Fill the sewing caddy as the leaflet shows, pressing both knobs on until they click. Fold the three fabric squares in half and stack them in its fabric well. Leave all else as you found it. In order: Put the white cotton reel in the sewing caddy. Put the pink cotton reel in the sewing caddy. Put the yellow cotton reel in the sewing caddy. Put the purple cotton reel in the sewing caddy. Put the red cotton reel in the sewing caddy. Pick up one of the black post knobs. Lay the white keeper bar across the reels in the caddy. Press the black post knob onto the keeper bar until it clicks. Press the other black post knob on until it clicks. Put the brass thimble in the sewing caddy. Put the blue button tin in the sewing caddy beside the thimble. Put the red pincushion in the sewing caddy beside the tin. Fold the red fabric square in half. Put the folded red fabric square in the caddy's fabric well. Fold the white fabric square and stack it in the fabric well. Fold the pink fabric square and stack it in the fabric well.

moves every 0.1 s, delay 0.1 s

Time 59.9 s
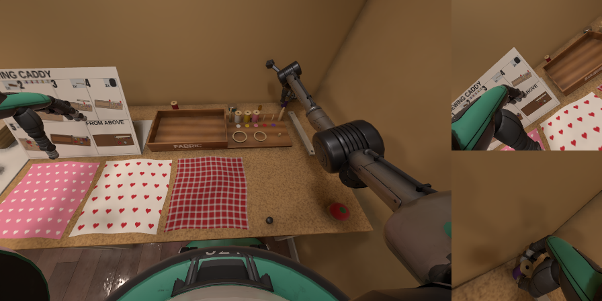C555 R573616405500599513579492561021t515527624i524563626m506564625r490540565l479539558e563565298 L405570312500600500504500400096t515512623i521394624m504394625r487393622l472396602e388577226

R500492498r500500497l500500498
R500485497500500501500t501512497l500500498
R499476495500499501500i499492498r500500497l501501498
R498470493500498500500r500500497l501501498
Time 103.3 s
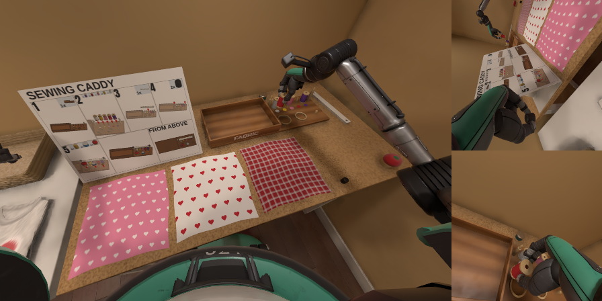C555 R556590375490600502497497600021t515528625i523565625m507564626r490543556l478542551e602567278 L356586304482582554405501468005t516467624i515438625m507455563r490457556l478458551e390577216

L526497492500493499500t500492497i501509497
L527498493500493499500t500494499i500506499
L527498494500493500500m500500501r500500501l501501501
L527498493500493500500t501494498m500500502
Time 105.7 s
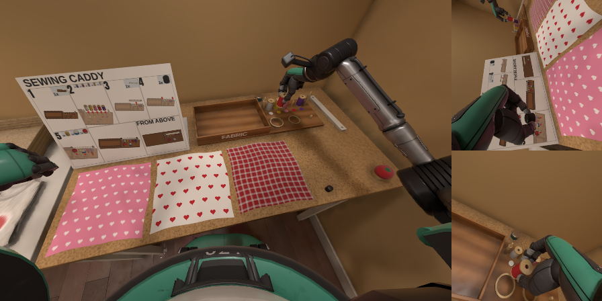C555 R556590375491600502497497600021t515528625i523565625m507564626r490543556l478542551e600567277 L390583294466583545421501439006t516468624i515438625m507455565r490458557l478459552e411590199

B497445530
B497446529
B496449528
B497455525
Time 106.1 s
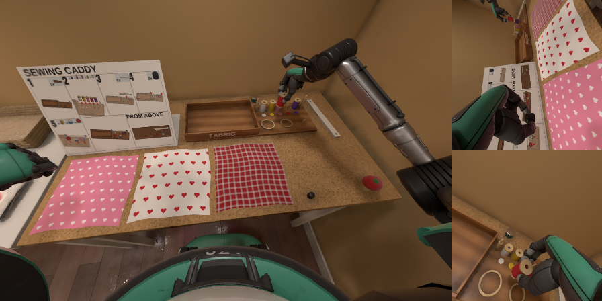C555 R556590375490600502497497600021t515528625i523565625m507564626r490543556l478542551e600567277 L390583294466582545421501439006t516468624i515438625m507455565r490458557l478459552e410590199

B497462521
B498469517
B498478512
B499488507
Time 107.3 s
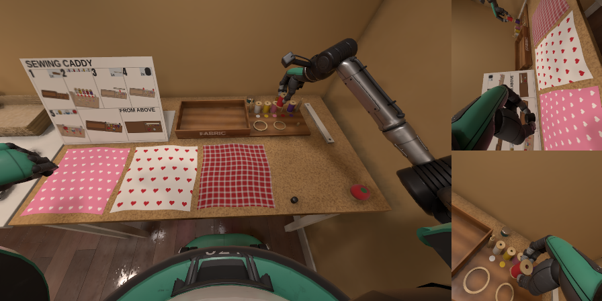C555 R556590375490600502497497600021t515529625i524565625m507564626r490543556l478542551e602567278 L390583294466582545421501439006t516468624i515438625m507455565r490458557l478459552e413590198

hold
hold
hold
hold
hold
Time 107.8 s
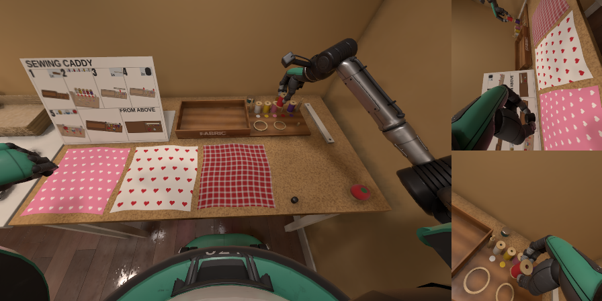C555 R556590375490600502497497600021t515529625i524565625m507564626r490543556l478542551e602567278 L390583294466582545421501439006t516468624i515438625m507455565r490458557l478459552e413590198

Lt500494499i501507498m500500501r500500501l500500501
hold
hold
R503501504
R506502508499500499500
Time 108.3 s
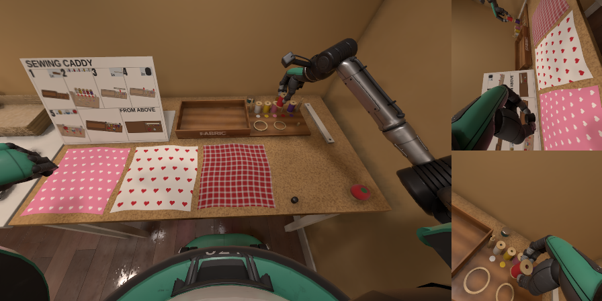C555 R556590375490600502497497600021t515529625i524565625m507564626r490543556l478542551e602567278 L390583294466582545421501439006t515468624i515438625m507455565r490458558l478459553e413590198

R510503512499500498500
R513504516499500498500
R514505517499500498500
R514504517500500497500t502512497m499495498
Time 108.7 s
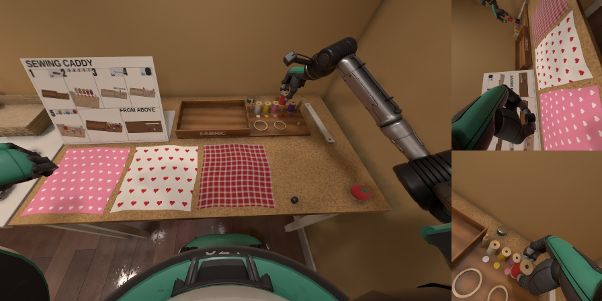C555 R560591380492600501497499600021t515529625i524565625m507564626r490543556l478542551e600566281 L390583294466582545421501439006t515468624i515438625m507455565r490458558l478459553e413590198

R514505517500500497500t502513497i499494499m499494498
R513506517499500498500t502514496i498493498m499493497
R510510515499500498500t501512496m500494498
R506513513t501514496
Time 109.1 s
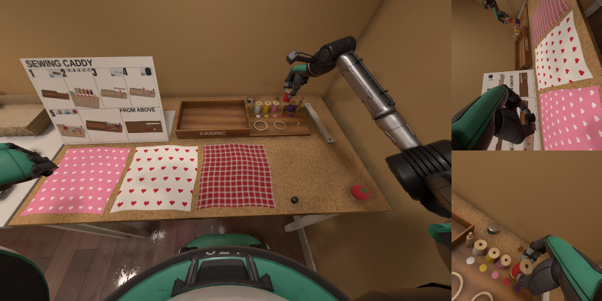C555 R566594387496600499496501600021t516529625i524566625m506564625r490543556l478542551e597564285 L390583294466582545421501439006t515468624i515438625m507455565r490458558l478459553e413590198

R503513509
R500510506
R500506503t500512497i499494498m500495498
Rt500509498i499495499m500496499
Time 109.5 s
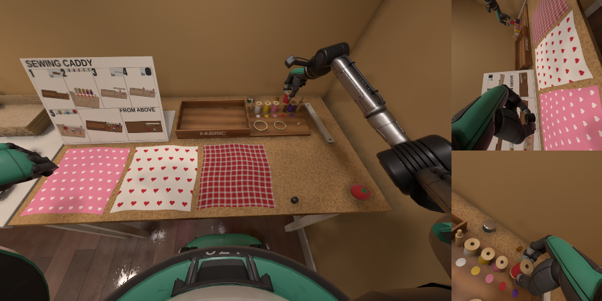C555 R568599391497600499496501600021t516529625i523566625m506563625r490543556l478542551e593564287 L390583294466582545421501439006t515468624i515438625m507455565r490458558l478459553e413590198

hold
hold
R500500500
R500503500
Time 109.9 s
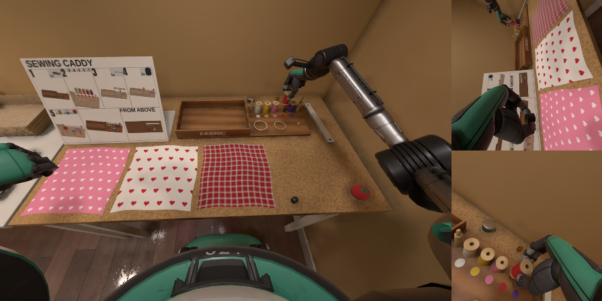C555 R568600392497600499497501600021t516529625i523566625m506564626r490543556l478542551e593564287 L390583294466582545421501439006t515468624i515438625m507455565r490458558l478459553e413590198

R500505500
R500505500
R500505500
R500505500
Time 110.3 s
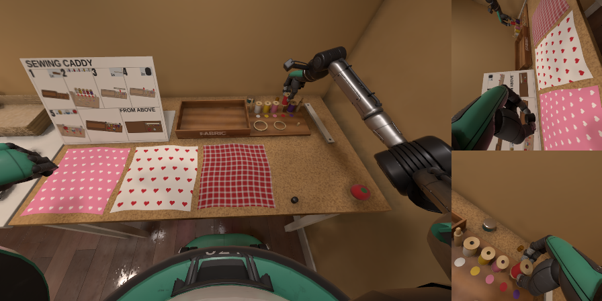C555 R568601392497600499497501600021t516529625i523566625m506564626r490543556l478542551e593565287 L390583294466582545421501439006t515468624i515438625m507455565r490458558l478459553e413590198

R500505500
R500505500
R500506500
R500506500
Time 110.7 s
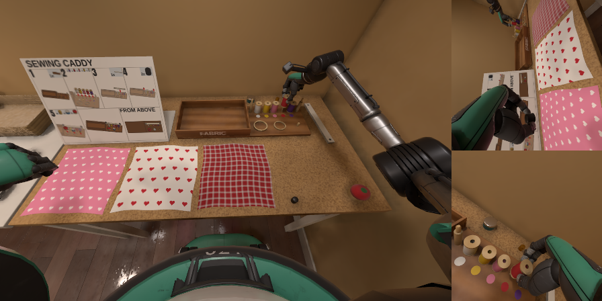C555 R568604392497600499497501600021t516529625i523566625m506564626r490543556l478542551e593566287 L390583294466582545421501439006t515468624i515438625m507455565r490458558l478459553e413590198

R500505500t499510498
R500505500
R500505500
R500505500
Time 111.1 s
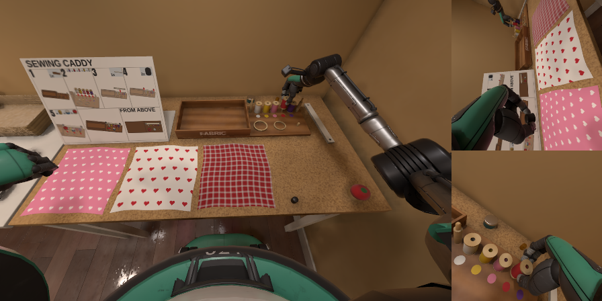C555 R567606392497600499497501600021t515529625i523566625m506564626r490543556l478542551e592566287 L390583294466582545421501439006t515468624i515438625m507455565r490458558l478459553e413590198

R500505500
R500505500
R500505500
R500505500
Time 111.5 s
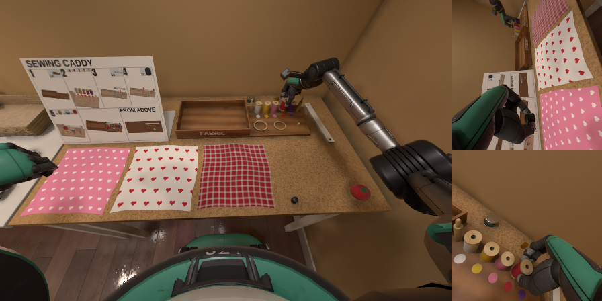C555 R567609392497600499497501600021t515529625i523566625m506564626r490543556l478542551e592567286 L390583294466582545421501439006t515468624i515438625m507455565r490458558l478459553e413590198

R500505500
R500505500 Lt501493498i501505499
R500504499
R500502499
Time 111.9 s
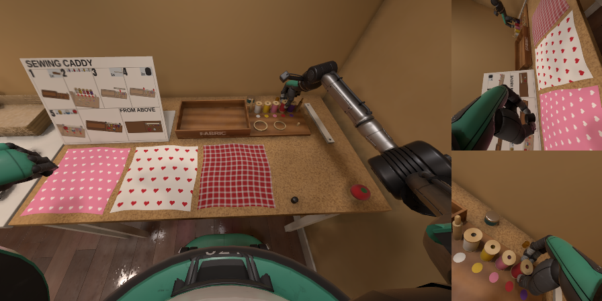C555 R568611392497600499497501600021t515529625i523566625m506564626r490543556l478542551e591568286 L390583294466582545421501439006t515468624i516438625m507455565r490458558l478459553e413590198

hold
hold
Rt500505499i500497499m500497499
Rt500499500i500499500m500499500
Ri500501500m500501500
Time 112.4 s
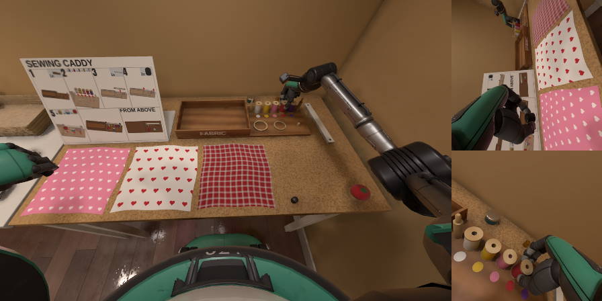C555 R568612392497600499497501600021t515528625i524566625m506564626r490543556l478542551e592568286 L390583294466582545421501439006t515467624i516438626m507455565r490458558l478459553e413590198

Rt500499500i500502500m500502500
Rt500499500i500503500m500503500
Rt500498500i500503500m500503500
Rt500492499i500508500m500509499r500498503l500499503
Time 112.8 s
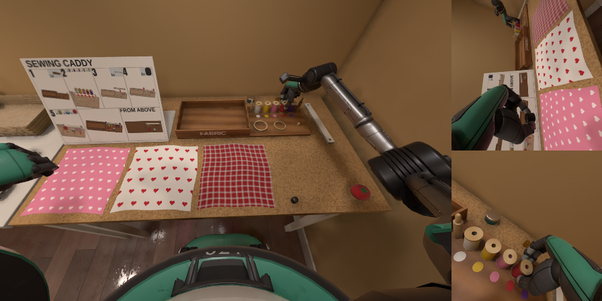C555 R568611392497600499497501600026t515526625i524568625m506566626r490543556l478542551e592568286 L390583294466582545421501439006t515467624i516438626m507455565r490458558l478459553e413590198

Rt500489499i500511500m500511499r500499503
R500500500i500508500r500498506l501498506
Rt500496500i500503500l501499503
Rl500500502
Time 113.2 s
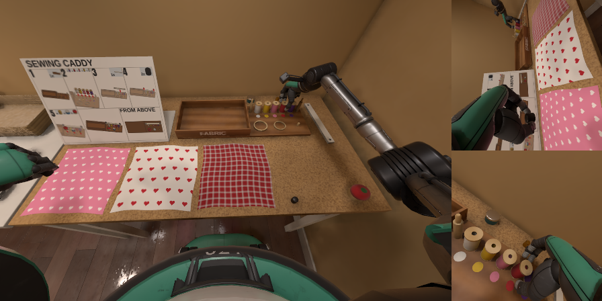C555 R568611392497600499497501600046t515517624i524578625m506577625r490542560l478540554e592568286 L390583294466582545421501439006t515467624i516438626m507455565r490458558l478459553e413590198

Ri500499500r500500502l500500502
Rr500500502
Rr500500502
Rr500500502l500500502
hold
Rr500499501
R500496500
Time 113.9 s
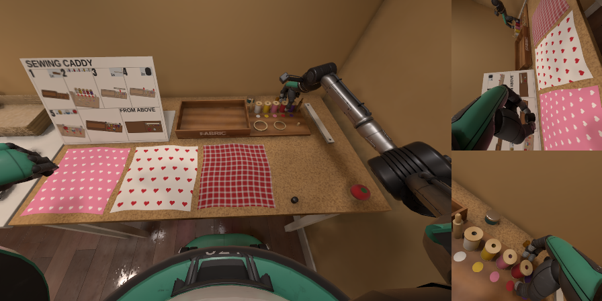C555 R568612392497600499497501600047t515516624i524578625m506578625r490541565l478540559e592568286 L390583294466582545421501439006t515467624i516438626m507455565r490458558l478459553e413590198

R500489500l501499500
R500480500
R500472500 Lt501495499i500507498
R503469499500501500500
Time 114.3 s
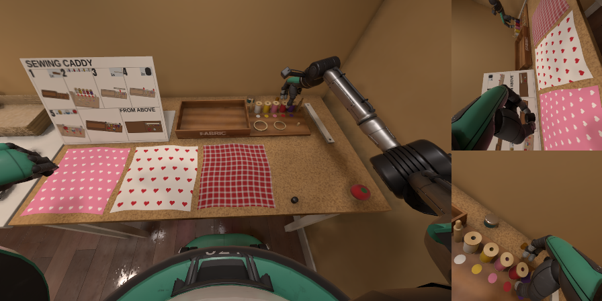C555 R567606392497600499497501600047t515516624i524578625m506578625r490540566l479539559e592567286 L390583294466582545421501439006t515467624i516438626m507455565r490458558l478459553e413590198

R506473498500504500500
R510481496500508500500
R513489495500514499500
R517495493499517499500
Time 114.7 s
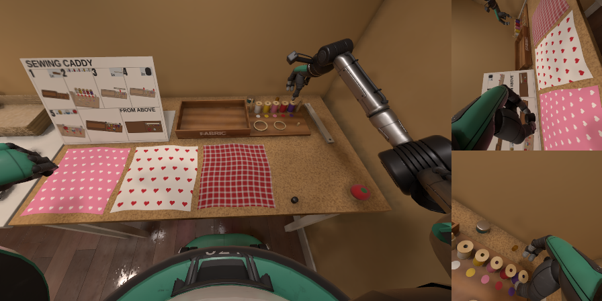C555 R571596391497600500505500600047t515516624i524578625m506578625r490540566l479539559e594564287 L390583294466582545421501439006t516468624i515438625m507455565r490458558l478459553e413590198

R519497492499518499500e508498496
R519498492500519499500e507498496
R519499492500519499500
R519499492500518499500
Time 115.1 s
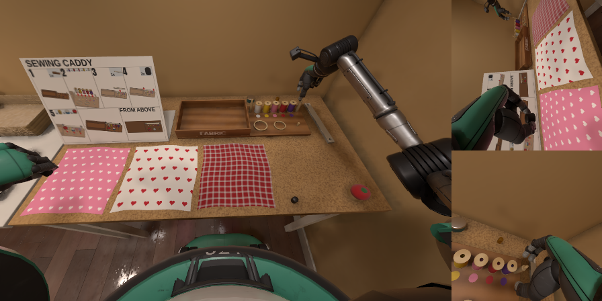C555 R579595387499600500533500595047t515516624i524578625m506578625r490540566l479539559e597564285 L390583294466582545421501439006t516468624i515438625m507455565r490458558l478459553e413590198

R520499492499518499500
R520499493499519499500
R519499493499519499500
R518500493500518499500
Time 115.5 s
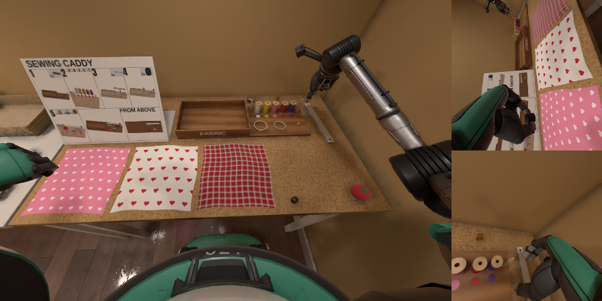C555 R587594384500600500557500582047t515516624i524578625m506578625r490540566l479539559e598564284 L390583294466582545421501439006t516468624i515438625m507455565r490458558l478459553e413590198

R517502493500518499500
R516504494499518500500
R514505495499518500500
R513506496500519500500
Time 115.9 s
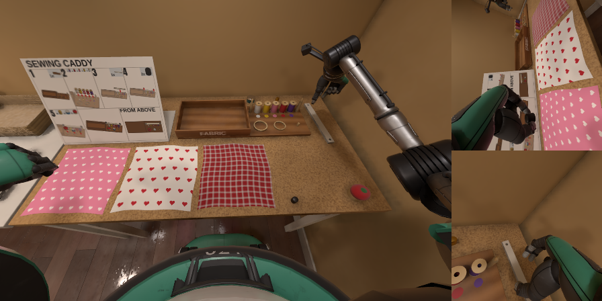C555 R594595382500600499577501564047t515516624i524578625m506578625r490540566l479539559e597564284 L390583294466582545421501439006t516468624i515438625m507455565r490458558l478459553e413590198

R513506495500519499500
R513506495500518499500
R513507496500518500500
R513507496500518500500
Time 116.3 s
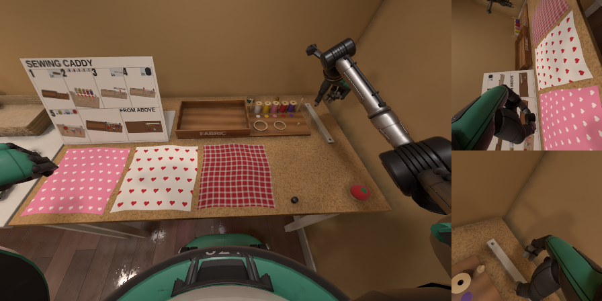C555 R600598380500600500592500540047t515516624i524578625m506578625r490540566l479539559e595564286 L390583294466582545421501439006t516468624i515438625m507455565r490458558l478459553e413590198

R513506495500519500500
R511506496500517500500
R509504497499512500500
R505502498499508499500
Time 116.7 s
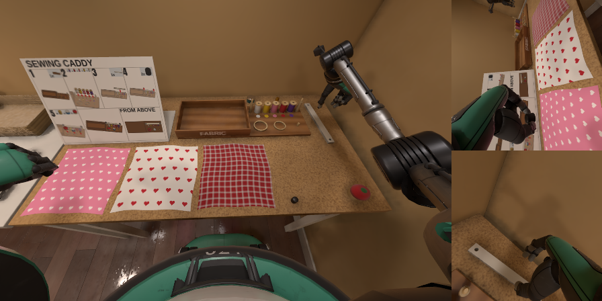C555 R605601378500600500599500515047t515516624i524578625m506578625r490540566l479539559e591564289 L390583294466582545421501439006t516468624i515438625m507455565r490458558l478459553e413590198

Re501496502
hold
hold
hold
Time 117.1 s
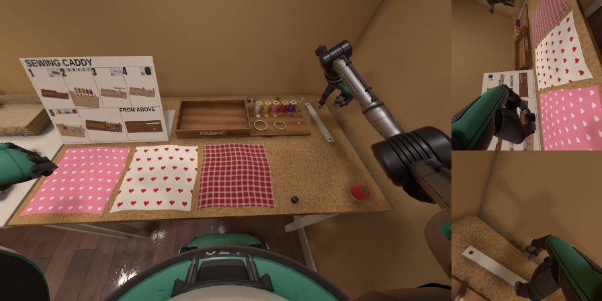C556 R606601377501600499599499510047t515516624i524578625m506578625r490540566l479539559e590562290 L390583294466583545421501439006t516468624i515438625m507455565r490458558l478459553e413590198

Rt501499500i500502500m500499500
Rt500493501i498508502m500490497
Rt500483501i495517501m499474480
Rt500477499i493523499m500469461
Rt500479498i494519497m501479457
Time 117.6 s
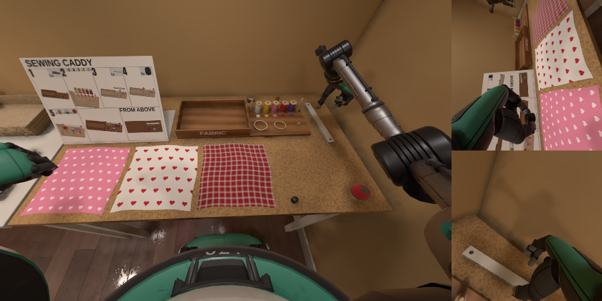C556 R606601377501600499599499510055t515504626i520591627m505558613r490540566l479539559e591562290 L390583294466582545421501439006t516468624i515438625m507455565r490458558l478459553e413590198

Ri496510497m501491474
hold
Rm500500495
hold
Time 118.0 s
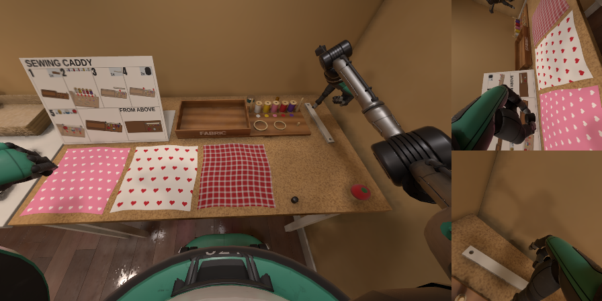C556 R606601377501600499599499510071t515488623i515605624m506543578r490540566l479539559e591562290 L390583294466582545421501439006t516468624i515438625m507455565r490458558l478459553e413590198

hold
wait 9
Lt500494498i501506498
hold
hold
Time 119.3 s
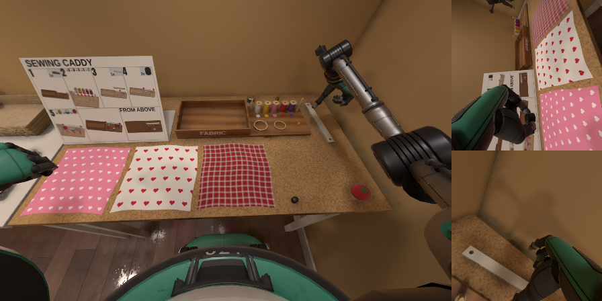C556 R606601377501600499599499510072t515488623i515605624m506544574r490540566l479539559e591562290 L390583294466582545421501439006t515468624i515438625m507455565r490458558l478459553e413590198

hold
hold
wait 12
R500502500t501507502i500491502
R501504500t501513502i500486502
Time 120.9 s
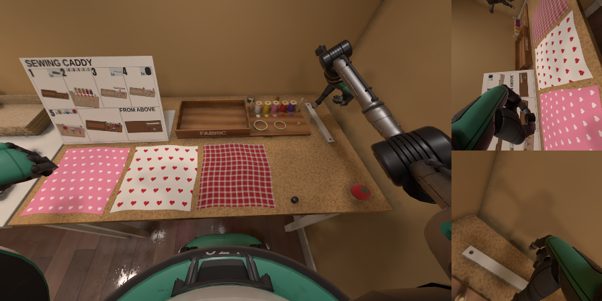C556 R606601377501600499599499510072t515488623i515605624m506544574r490540566l479539559e591562290 L390583294466582545421501439006t515468624i515438625m507455565r490458558l478459553e413590198

R501506500t500515500i500484496
R500507500501500501500t500511497i500488492
R500508500t499509492i500489485
R500508500500500500500t500511485i501489486
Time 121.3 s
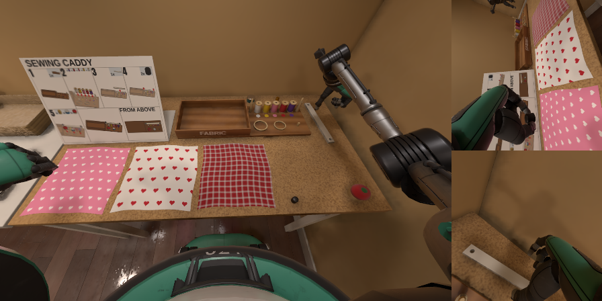C556 R606604377500600500599500510045t515505623i515585619m506544574r490540566l479539559e590563290 L390583294466583545421501439006t515468624i515438625m507455565r490458558l478459553e413590198

R500509500t501510485i501490491
R500509500t501510490i500497497
R500509499t500504496i500498500
R500508499t500503499i500499500
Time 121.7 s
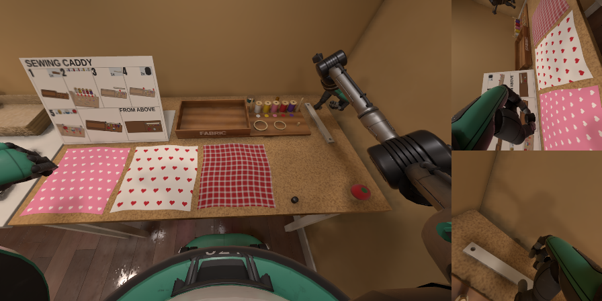C556 R606608377500600499599500510027t516518607i516575608m506544574r490540566l479539559e590564290 L390583294466583545421501439006t515468624i515438625m507455565r490458558l478459553e413590198

R500508500t500501499
R500508500t501504499i501496499m500500498r500501499l500501499
R500509500t500500499i500499500m500499500r500501500l500501500
R500509500t500503500i500496499m500500499r500500499l500500499
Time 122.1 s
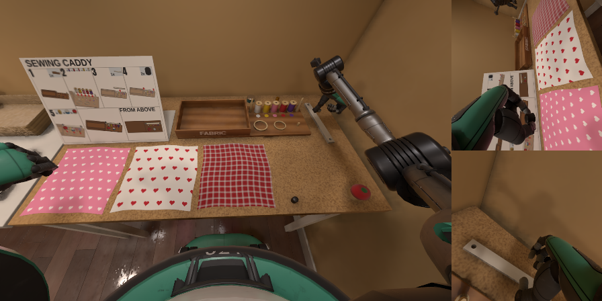C556 R606611377500600499599500511022t517521606i517572607m506544573r490540565l479539559e589565289 L390583294466582545421501439006t515468624i515438625m507455565r490458558l478459553e413590198

R500508500t500500501i500502500m500500501r500500501l500500501
R500508500
R501508500t500499500
R501508500
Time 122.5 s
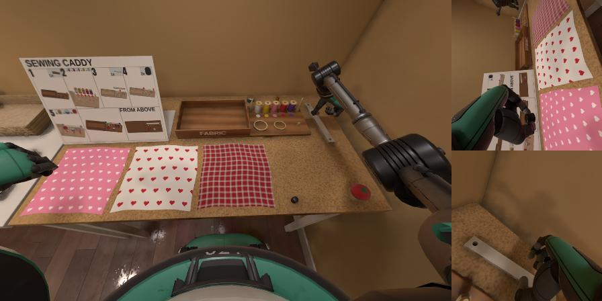C556 R606615377500600499599500511022t517521607i517573607m506544574r490540566l479539560e588566289 L390583294466582545421501439006t515468624i515438625m507455565r490458558l478459553e413590198

R500506500
R500504500
R500502500
hold
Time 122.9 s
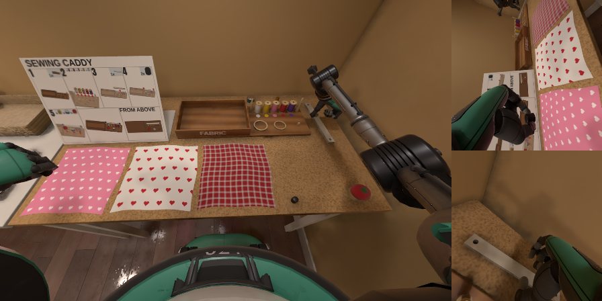C556 R607618377500600499599500510023t516521606i517573607m506544574r490540566l479539560e588567289 L390583294466582545421501439006t515468624i515438625m507455565r490458558l478459553e413590198

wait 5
R500501500
R500502500
R500504499
R500504499
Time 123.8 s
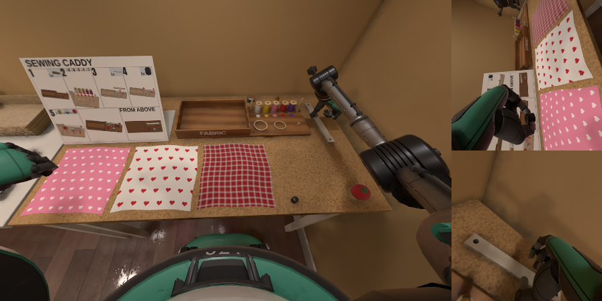C556 R607618377500600499599500510023t516521606i517573607m506544574r490540566l479539560e587567289 L390583294466582545421501439006t515468624i515438625m507455565r490458558l478459553e413590198

R500504500
R500504500
R499504500
R500504500
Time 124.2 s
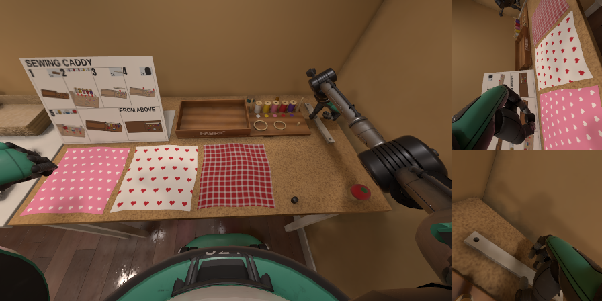C556 R607620377500600499599500510023t516521606i517573607m506544574r490540566l479539560e587567289 L390583294466582545421501439006t515468624i515438625m507455565r490458558l478459553e413590198

R500504500
R500504499
R500504499
R500504500
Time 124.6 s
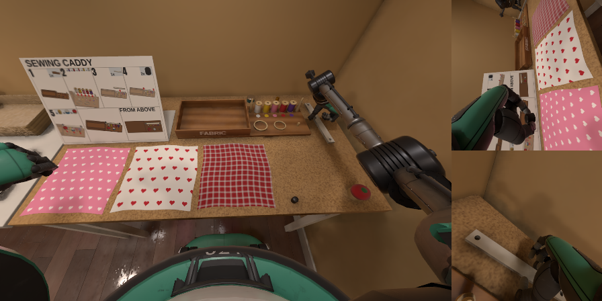C556 R606622377500600499599500511023t516521606i517573607m506544574r490540566l479539560e587568289 L390583294466582545421501439006t515468624i515438625m507455565r490458558l478459553e413590198

R500504500
R500504500
R500504500
R500504500
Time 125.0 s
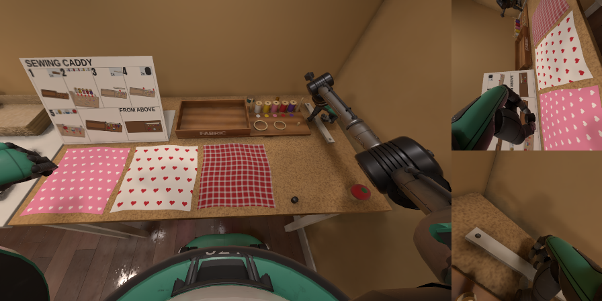C556 R606624377500600499599500510023t516521606i517573607m506544574r490540566l479539560e586568289 L390583294466582545421501439006t515468624i515438625m507455565r490458558l478459553e413590198

R500504500
R500504499
R500504499
R500504500
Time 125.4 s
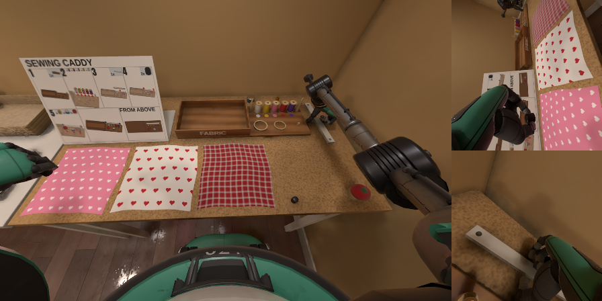C556 R606626377500600499599500510023t516521606i517573607m506544574r490540566l479539560e585569289 L390583294466582545421501439006t515468624i515438625m507455565r490458558l478459553e413590198

hold
R500500500
hold
Ri499500501
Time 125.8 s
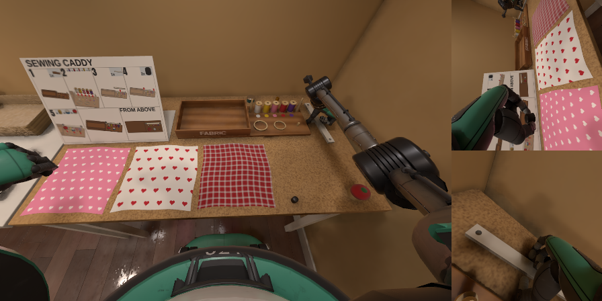C555 R607626377500600499599500510023t516521606i517573607m506544574r490540566l479539560e585569289 L390583294466582545421501439006t515468624i515438625m507455565r490458558l478459553e413590198

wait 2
R500500500
Rt500503500i500497501
Rt501505500i501495500
hold
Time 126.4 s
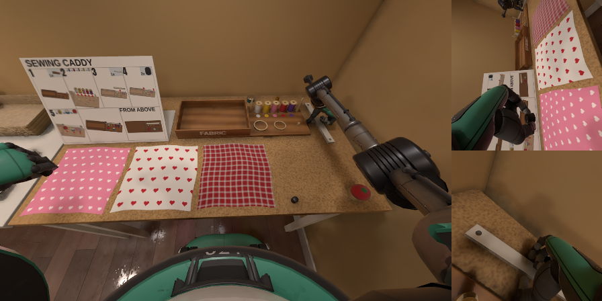C556 R607626377500600499599500510021t516522606i517572608m506544574r490540566l479539560e585569289 L390583294466582545421501439006t515468624i515438625m507455565r490458558l478459553e413590198

Ri501495500
Rt500502500i500495500
Ri500495500
Rt500502500i500495500
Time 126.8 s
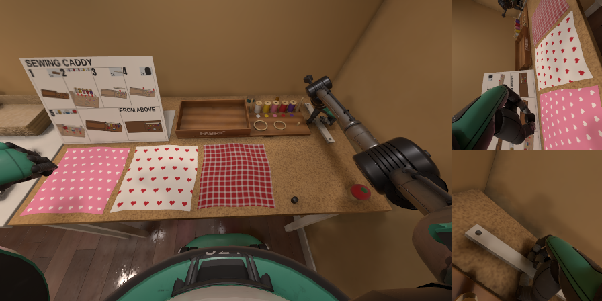C556 R607626377500600499599500510014t517526606i517566608m506544574r490540566l479539560e585569289 L390583294466582545421501439006t515468624i515438625m507455565r490458558l478459553e413590198

Rt500499500i500499500
R500501500t500501499i500498499m500500499r500500499l500500499 Lt501493498
Rt500504498i501496498m500500497r500500497l500500497
Rl501500497
Rt501505499i501495499m500500497r500500497
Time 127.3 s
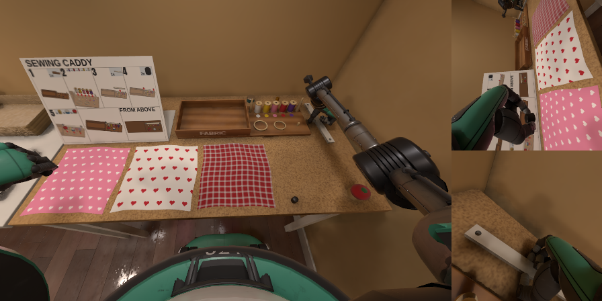C556 R607627377500600499599500510012t517527606i518565607m506544572r490540564l478540558e585569289 L390583294466582545421501439006t515467624i515438625m507455565r490458558l478459553e413590198

Ri501494499m500500497r500500497l501501498
R500501500i501494498m500500497l500500498
Rm500500497r500500497l500500498
Rm500500497r500500497l500500498
